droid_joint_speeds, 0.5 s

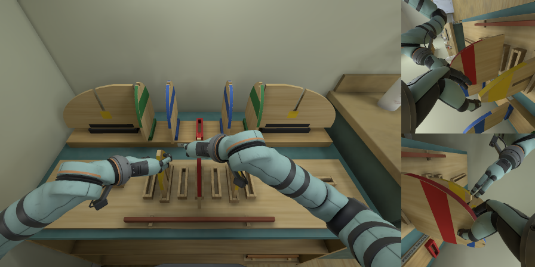R joints 42 26 -41 125 54 -87 -7, 445 8 238, 70 0 -71, 0 100 0, 14, tips 13 24 105, 18 50 106, 4 51 106. L joints 20 51 -28 141 53 -65 -24, 412 129 230, 80 1 -60, 0 100 1, 37, tips 13 -15 104, 18 -64 105, 3 -64 105. Torso joints 282. Base. Head 0 42. Camera 120 1 650, 68 0 -73, 0 -100 0

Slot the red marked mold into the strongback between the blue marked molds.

[0.00, 0.00, 0.00, 0.00, -0.01, 0.00, 0.00, 1.00, 0.002, 0.020, -0.005, -0.001, -0.018, -0.004, 0.000, -0.010, -0.002, 0.00, 0.00, 0.00, 0.00, 0.00, 0.00, 0.00, 0.54, 0.000, 0.000, 0.000, 0.000, 0.000, 0.000, 0.000, 0.000, 0.000, 0.000, 0.000, 0.000, 0.000, 0.00, 0.00]
